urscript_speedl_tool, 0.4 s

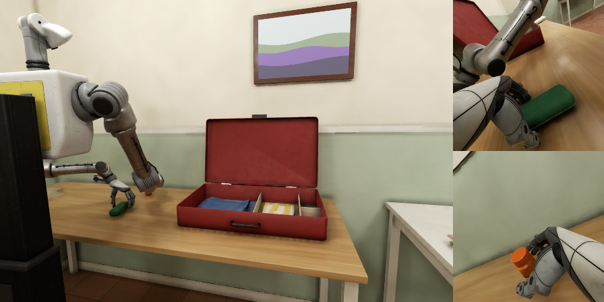R -532 433 1561, -79 42 44, 49 0 87, 69, tips 12 9 134, 25 93 135, 7 94 135, -11 94 131. L -602 483 1309, 0 99 -12, -100 0 1, 73, tips 11 -6 134, 25 -96 136, 7 -96 135, -11 -97 131. Base. Camera 509, 0 14 99, 100 2 0

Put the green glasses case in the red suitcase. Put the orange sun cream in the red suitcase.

speedl(in_tool([0.000, 0.000, 0.003, 0.00, 0.00, -0.02]), a=5) # right
rq_move(100) # right
set_thumb([0.003, 0.010, 0.000]) # right
set_index([0.000, -0.009, 0.000]) # right
set_middle([0.000, -0.009, 0.001]) # right
set_ring([0.000, -0.011, 0.000]) # right
speedl(in_tool([0.000, 0.000, 0.001, 0.00, 0.00, 0.00]), a=5) # left
rq_move(84) # left
set_thumb([0.000, -0.006, 0.000]) # left
set_index([-0.002, 0.008, 0.000]) # left
set_middle([0.000, 0.009, 0.000]) # left
set_ring([0.000, 0.011, 0.000]) # left
set_base([0.000, 0.000, 0.000])
